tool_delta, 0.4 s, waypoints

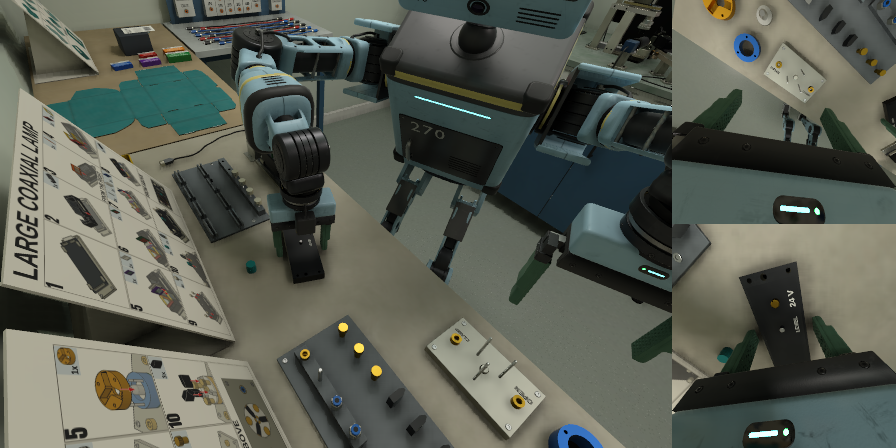R -40 480 423, -1 100 0, 97 1 26, 76. L 274 300 177, 0 100 0, -85 0 52, 110. Base. Camera 1349, 4 70 71, 100 -6 0

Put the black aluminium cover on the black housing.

R500500503 L500500500 B500500500
